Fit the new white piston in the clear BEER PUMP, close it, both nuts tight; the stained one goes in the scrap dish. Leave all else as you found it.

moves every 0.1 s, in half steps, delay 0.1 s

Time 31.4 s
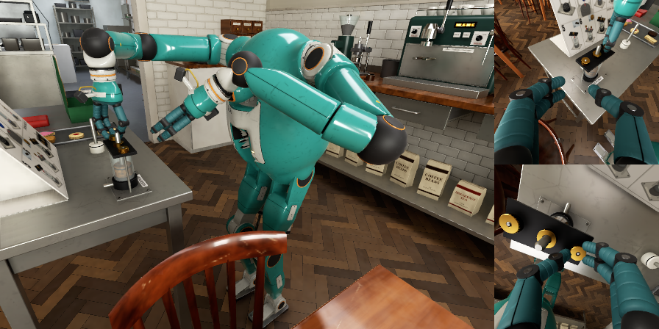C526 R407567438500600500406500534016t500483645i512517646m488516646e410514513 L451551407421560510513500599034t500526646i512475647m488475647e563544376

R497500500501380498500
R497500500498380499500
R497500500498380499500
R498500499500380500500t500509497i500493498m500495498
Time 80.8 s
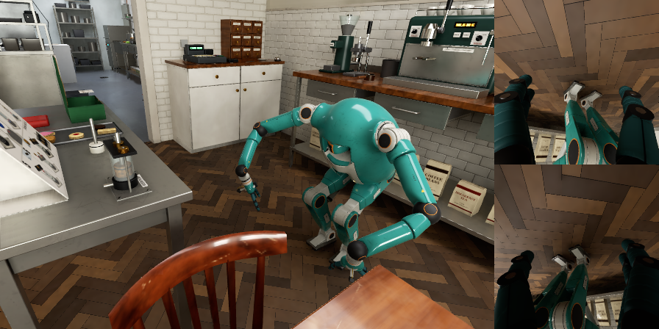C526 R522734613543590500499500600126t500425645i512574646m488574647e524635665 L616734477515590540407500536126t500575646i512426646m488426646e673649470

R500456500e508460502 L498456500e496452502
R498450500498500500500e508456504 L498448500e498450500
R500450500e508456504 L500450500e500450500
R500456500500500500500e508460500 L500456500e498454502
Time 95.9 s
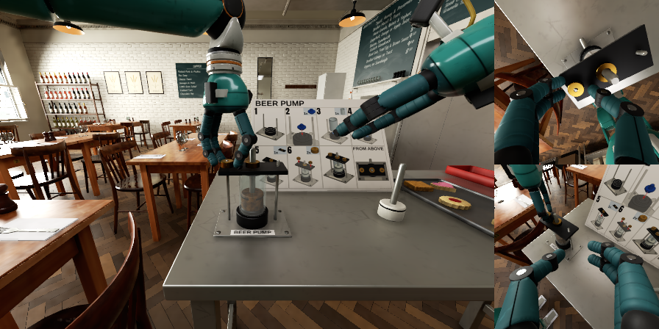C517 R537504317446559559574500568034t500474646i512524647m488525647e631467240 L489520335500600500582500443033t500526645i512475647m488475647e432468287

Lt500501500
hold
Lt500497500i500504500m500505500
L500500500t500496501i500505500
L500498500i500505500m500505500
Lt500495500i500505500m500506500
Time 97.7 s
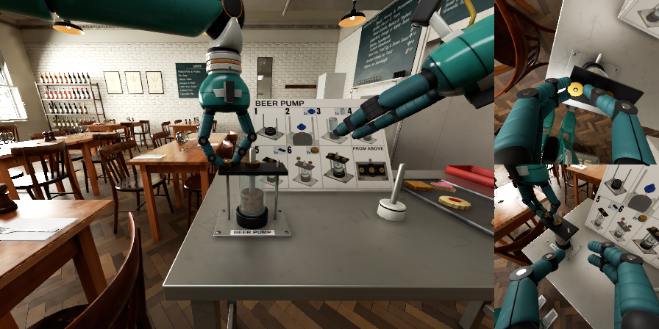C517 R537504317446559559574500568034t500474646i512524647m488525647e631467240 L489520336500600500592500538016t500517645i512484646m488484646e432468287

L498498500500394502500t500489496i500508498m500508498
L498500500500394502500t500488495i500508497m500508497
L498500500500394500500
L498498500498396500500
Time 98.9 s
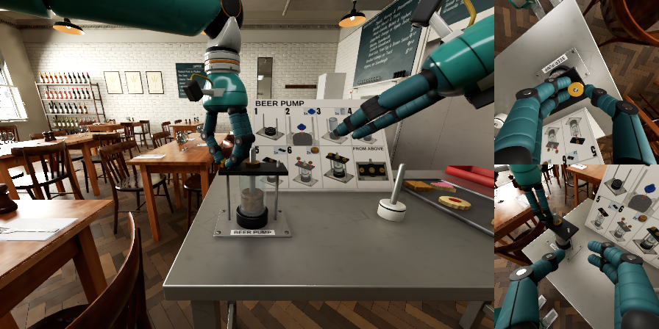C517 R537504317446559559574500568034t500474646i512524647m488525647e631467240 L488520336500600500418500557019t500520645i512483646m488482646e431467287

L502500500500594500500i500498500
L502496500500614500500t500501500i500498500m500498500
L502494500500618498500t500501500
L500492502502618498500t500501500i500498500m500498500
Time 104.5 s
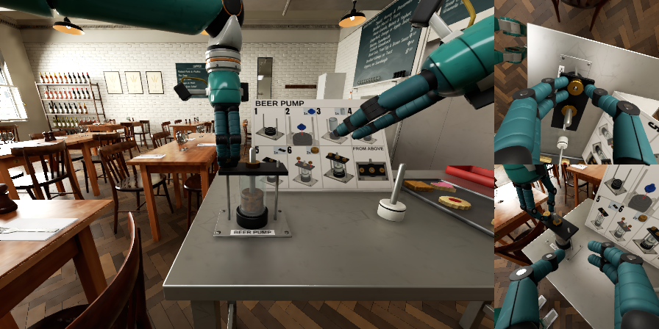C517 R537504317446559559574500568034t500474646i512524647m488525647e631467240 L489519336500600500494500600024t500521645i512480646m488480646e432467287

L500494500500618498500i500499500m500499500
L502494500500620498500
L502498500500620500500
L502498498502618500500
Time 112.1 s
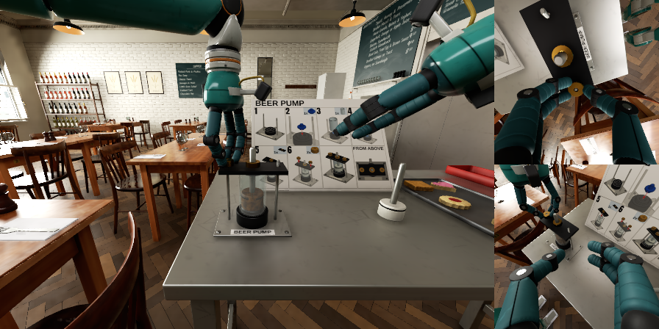C517 R537504317446559559574500568034t500474646i512524647m488525647e631467241 L489519335500600500470500405016t500518645i512485646m488485646e431467287

L502500500498382502500m500509497
L502500500500380500500t500488496i500508498
L502500500500382500500
L502500502500382500500
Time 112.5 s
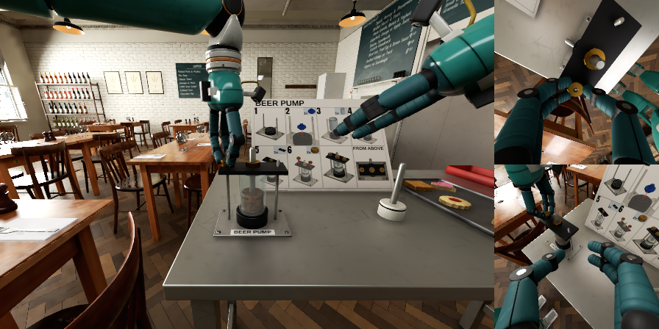C517 R537504317446559559574500568034t500474646i512524647m488525647e631467241 L489519335500600500555500416015t500517645i512485646m488484646e431467287

L502500502500382502500e504506500
L500500502500380502500
L500500502498380500500
L500500502498380500500
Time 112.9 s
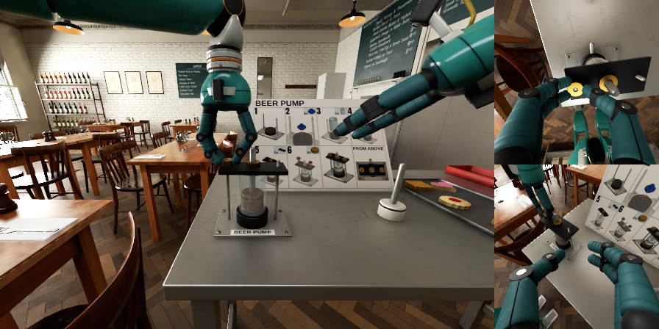C517 R537504317446559559574500568034t500474646i512524647m488525647e631467241 L489519336500600500599500490015t500517645i512485646m488484646e432468287

L500500502500380502500
L500500502500382502500
L500500500500382500500
L500500500500382500500
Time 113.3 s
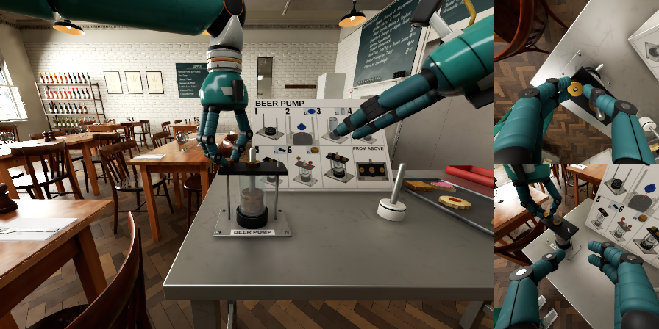C517 R537504317446559559574500568034t500474646i512524647m488525647e631467241 L489519336500600500571500571015t500517645i512485646m488484646e432468287

L500500500498380502500
L500500500498380502500
L500500500500382500500
L500500500500382500500t500492497i500507498m500507498
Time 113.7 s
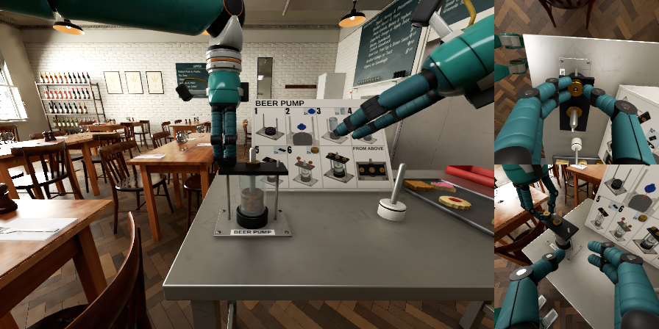C517 R537504317446560559574500568034t500474646i512524647m488525647e631467241 L489519336500600500489500599015t500517645i512485646m488484646e432468287

L500500500500380500500t500497499i500502499m500503499
L500500500500390502500t500501500i500499500m500499500
L500500500500430500500t500502500i500498500m500498500
L500500500500482500500t500503500i500496500m500497500
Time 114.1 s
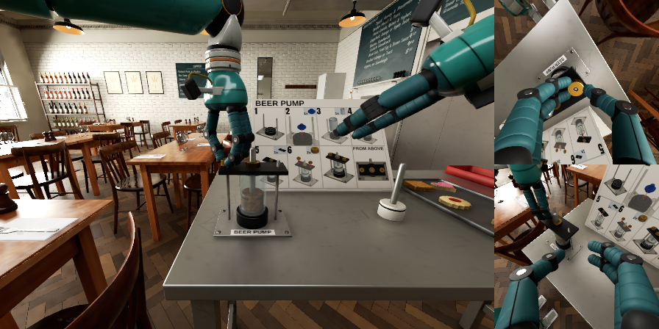C517 R537504317446559559574500568034t500474646i512524647m488525647e631467241 L488519336500600500420500560018t500519645i512484647m488483646e432467287

L500500500500546500500t500503500m500496500
L500500500500594500500i500497500m500497500
L502498500500614500500i500497500
L502496500500618500500i500498500m500499500
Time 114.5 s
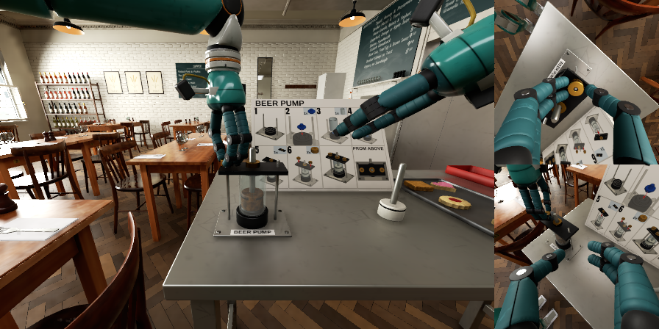C517 R537504317446559559574500568034t500474646i512524647m488525647e631467241 L488519336500600500451500587024t500522645i512480647m488480646e431467287

L502492502500620498500m500499500
L500492502500620498500
L500492500500618500500
L500496498502618500500t500501500
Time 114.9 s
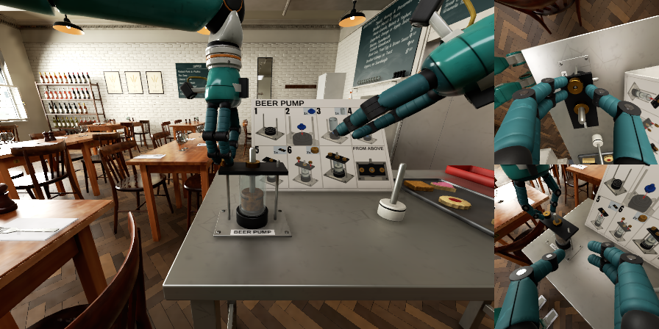C517 R537504317446559559574500568034t500474646i512524647m488525647e631467240 L489518336500600500538500593026t500522645i512479647m488479646e432467287

L502498498502620498500
L500500500500618498500
L500500500500618500500
L500500498500618500500
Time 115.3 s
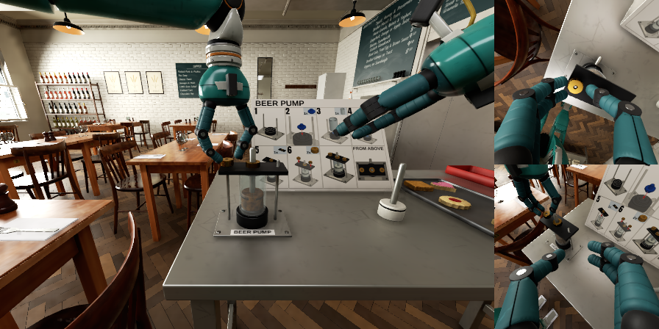C517 R537504317446559559574500568034t500474646i512524647m488525647e631467241 L489517336500600500595500530027t500523645i512479647m488479646e432466287

L500500498500620498500
L500500498500620498500
L500502500502620498500
L498502500502618500500
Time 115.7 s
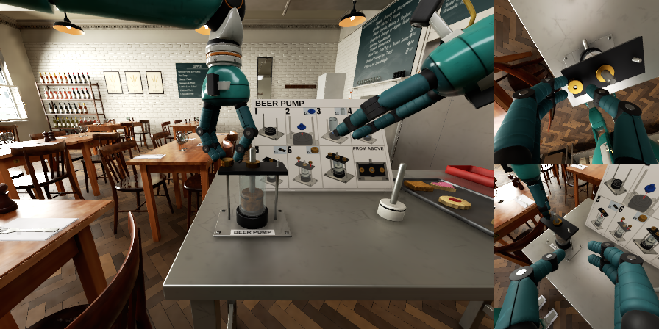C517 R537504317446559559574500568034t500474646i512524647m488525647e631467240 L489517335500600500583500444027t500523645i512479647m488479646e432466287

L498504500500618500500
L500504500500618500500
L500508500500618498500
L498508500500620498500t500496500i500504500m500504500
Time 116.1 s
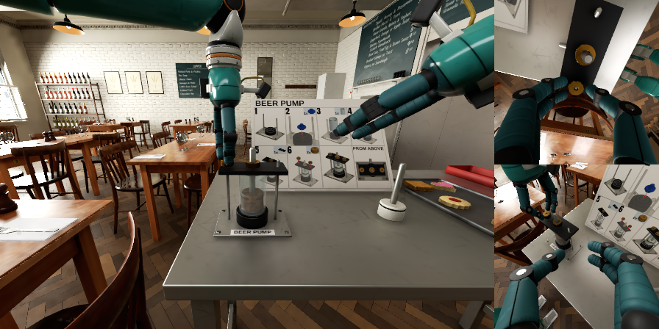C517 R537504317446559559574500568034t500474646i512524647m488525647e631467240 L489518335500600500509500400027t500523645i512479647m488479646e432467287

L498506500500618498500t500495500i500505500
L500502500500610500500i500505500m500505500
L500502500500570500500t500499500i500501500m500501500
L500500500500526500500t500496498i500502499m500502499
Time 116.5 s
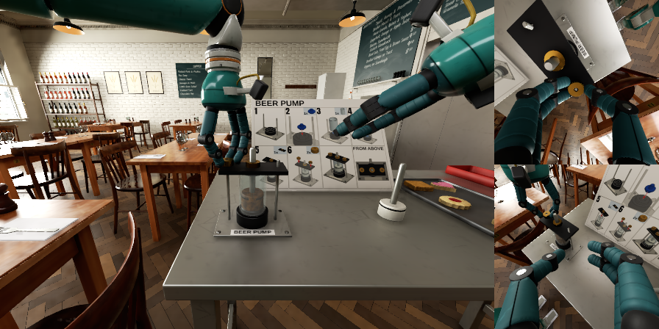C517 R537504317446559559574500568034t500474646i512524647m488525647e631467241 L489519335500600500433500425019t500519646i512483647m488483646e431467287

Lt500491496i500506497m500505497
Lt500488495i500508497m500508497
L500500500500490500500
L500498500500450500500t500489496i500508498m500508498
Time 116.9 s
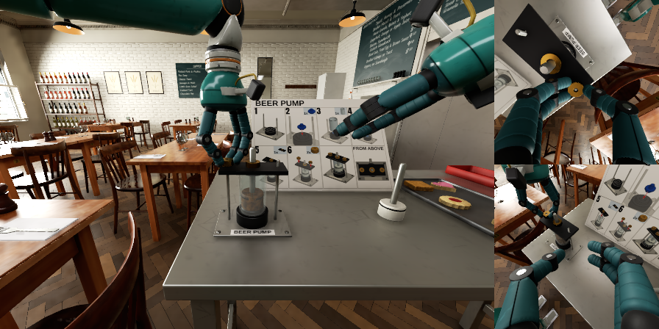C517 R537504317446560559574500568034t500474646i512524647m488525647e631467241 L488519335500600500430500428016t500517644i512484646m488484645e431467287

L502498500500406500500
L502498500500386500500
L502498500500382502500e502506500
L502498500500380502500
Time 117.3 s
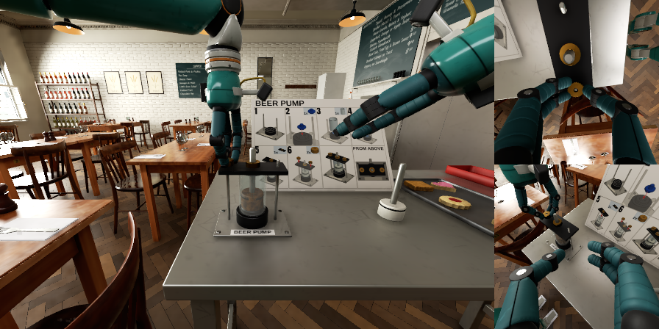C517 R537504317446559559574500568034t500474646i512524647m488525647e631467240 L489519335500600500491500400015t500517645i512485646m488484646e431467287

L502500500500382500500
L500498502500382500500
L500498502498380500500
L502500502498380502500
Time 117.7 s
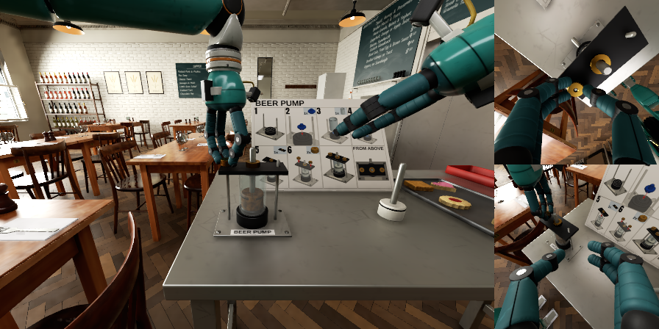C517 R537504317446559559574500568034t500474646i512524647m488525647e631467241 L489519335500600500572500430015t500517645i512485646m488484646e431468287

L502500502500380502500
L500498500500382500500
L500498500500382500500
L500500502498382500500
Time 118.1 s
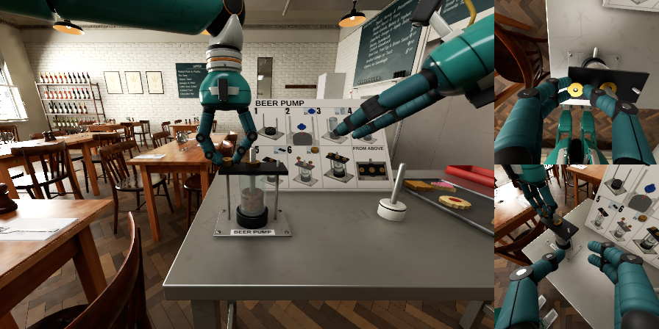C517 R537504317446559559574500568034t500474646i512524647m488525647e631467240 L489519336500600500599500512015t500517645i512485646m488484646e432468287

L500500502498380502500
L500500500500380502500
L500498500500380502500
L500498500500382500500
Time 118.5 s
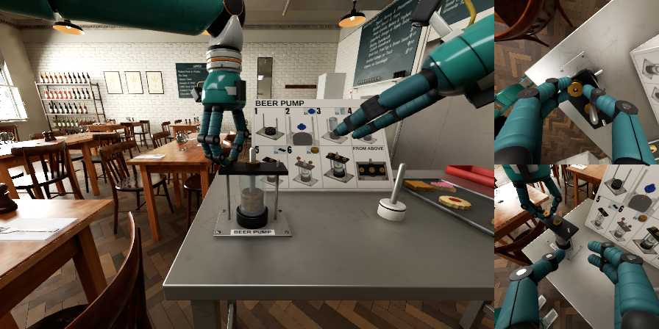C517 R537504317446559559574500568034t500474646i512524647m488525647e631467240 L489519336500600500553500585015t500517645i512485646m488484646e432468287

L500500500500382500500
L500500500500382500500
L500498500500380500500t500492498i500506498m500507498
L500498500498380502500t500497499i500502499m500502499
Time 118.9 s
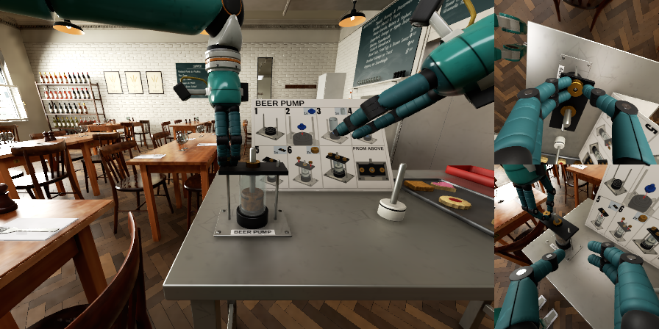C517 R537504317446559559574500568034t500474646i512524647m488525647e631467241 L488519336500600500468500595015t500517645i512485646m488484646e432468287

L500500500498388502500t500501500i500499500m500499500
L500500500500432500500t500502500i500498500m500498500
L500500500500484500500t500503500i500497500m500497500
L500500500500542500500m500497500
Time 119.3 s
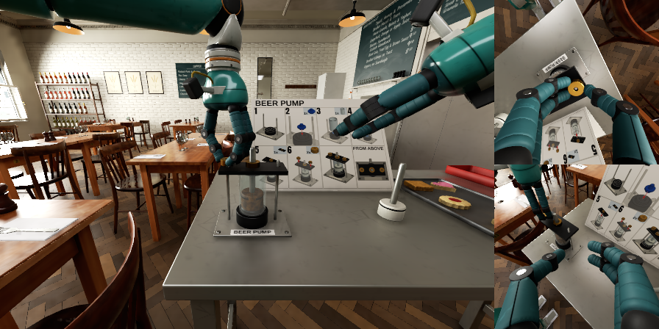C517 R537504317446559559574500568034t500474646i512524647m488525647e631467240 L488519336500600500418500557019t500519645i512483646m488483646e431467287

L502500500500588500500i500498500
L502498500500606498500i500497500m500498500
L500496500500612498500t500501500
L500492502502612498500
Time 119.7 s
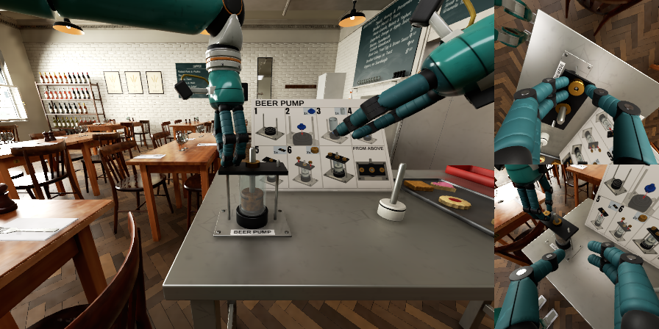C517 R537504317446560559574500568034t500474646i512524647m488525647e631467241 L489519336500600499468501595024t500521645i512480646m488480646e432467287

L500492500502612500500t500501500m500499500
L502494500502612500500
L502494500500612500500
L502496500500610500500
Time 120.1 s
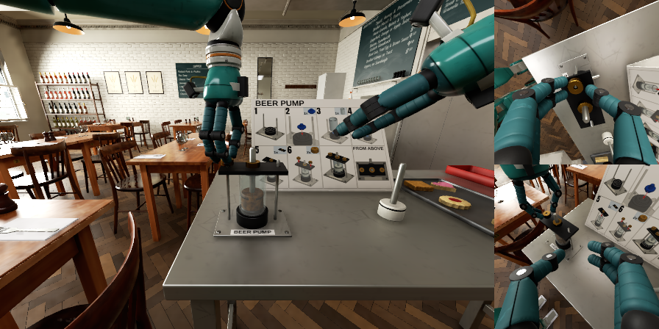C517 R537504317446559559574500568034t500474646i512524647m488525647e631467241 L489517336500600500549500587026t500522645i512479646m488479646e432466287

L500498498500610498500
L500500498500612498500
L500500500500612498500
L500500500502610500500
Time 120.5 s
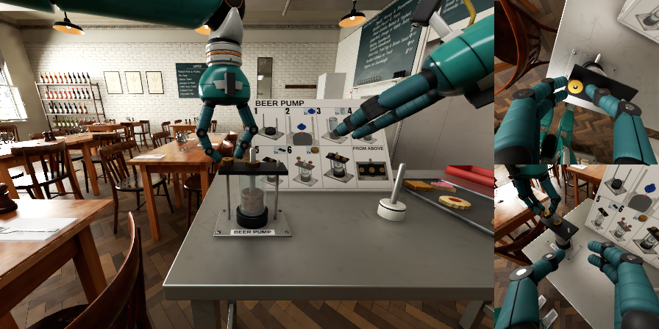C517 R537504317446559559574500568034t500474646i512524647m488525647e631467241 L489517336500600500598500522026t500522645i512479646m488479646e432466287

L500500498502610500500
L498500498500612498500
L498502500500612498500
L498504500500610500500
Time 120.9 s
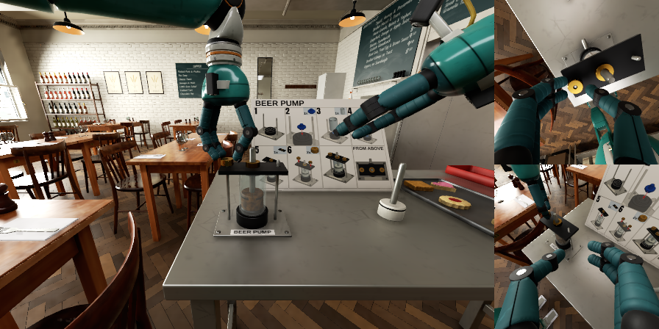C517 R537504317446559559574500568034t500474646i512524647m488525647e631467241 L489517335500600500582500442026t500522645i512479646m488479646e432466287

L500506498500612500500
L500506500500612498500
L500504500500612498500t500497500i500504500m500503500
L498504500502612498500t500496500m500504500
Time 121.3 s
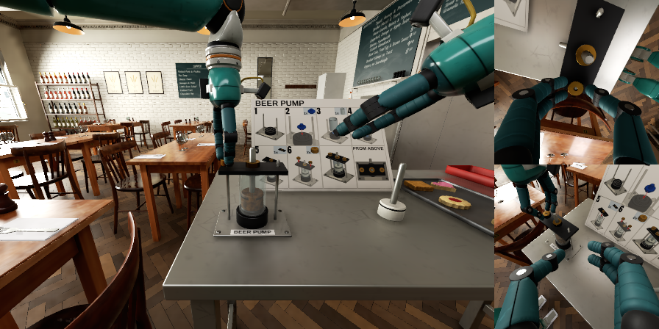C517 R537504317446559559574500568034t500474646i512524647m488525647e631467241 L489518335500600500512500401026t500522645i512479646m488479646e432467287

L498506500502604500500i500504500
L500504500500566500500t500501500i500500501m500499500
Lt500497499i500502499m500501499
Lt500492497i500505498m500505498
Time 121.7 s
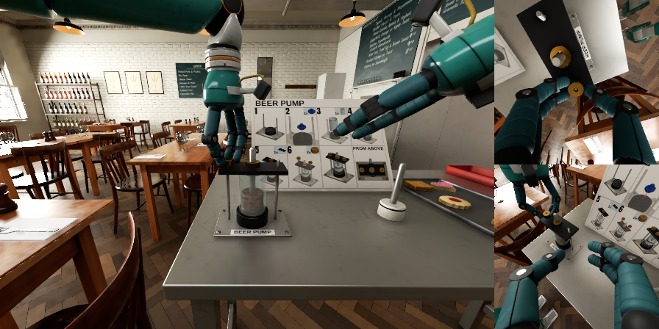C517 R537504317446559559574500568034t500474646i512524647m488525647e631467241 L489519335500600500454500411021t500520645i512482647m488481646e431467287

Lt500487495i500509496m500509497
L500500500500492500500
L500500502500452500500i500507498m500508498
L500498502500410500500
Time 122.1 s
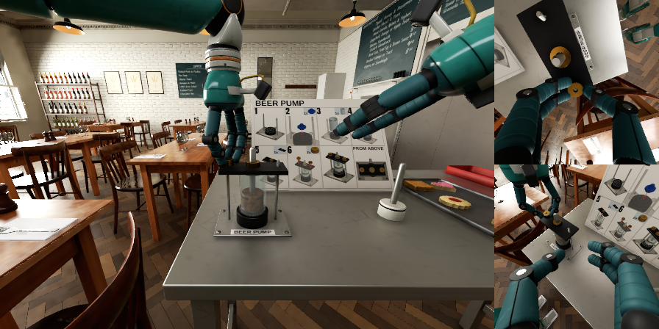C517 R537504317446559559574500568034t500474646i512524647m488525647e631467241 L489519335500600500460500409016t500517644i512485645m488484645e431467287

L500498502500392502500
L500498502500388502500e504506500
L500498502500386500500
L500500500500384500500
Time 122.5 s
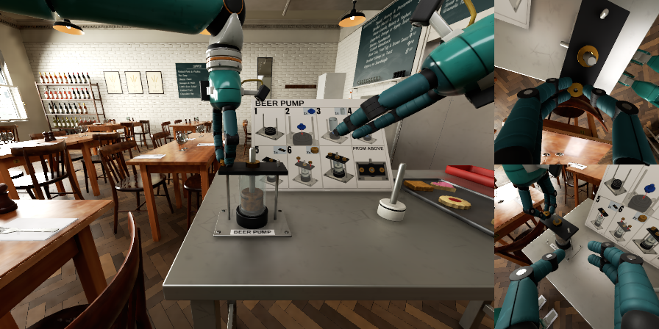C517 R537504317446559559574500568034t500474646i512524647m488525647e631467240 L489519335500600500538500407015t500518644i512486645m488484646e432468287

L500498500500386502500
L500498502498386502500
L500498502498386500500
L500498500500386500500
